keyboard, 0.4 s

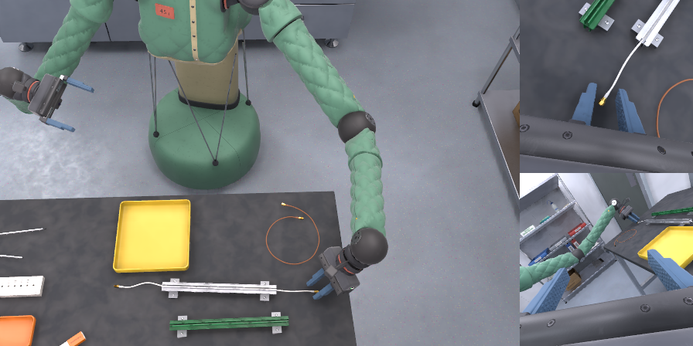R -460 1076 881, 93 7 -35, -35 33 -88, 110. L 180 1277 452, -54 81 -23, -39 0 92, 28. Camera 1305, 2 84 54, 100 -3 0

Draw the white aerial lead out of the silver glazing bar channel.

L> f11
